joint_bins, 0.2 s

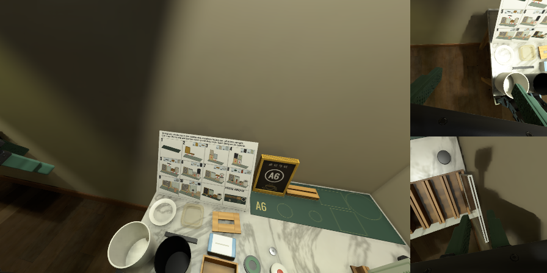R joints 120 114 -101 113 70 -92 4, 243 -658 219, -2 -26 -96, -9 -96 26, 26. L joints 142 99 -90 130 -78 93 -166, 343 421 393, 39 -15 -91, -35 -94 1, 110. Torso joints 461. Base. Camera 165 10 633, 78 9 -62, 12 -99 0

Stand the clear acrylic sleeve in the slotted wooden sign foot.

127 128 126 127 127 131 128 61 128 128 128 128 128 128 128 255 128 128 128 128
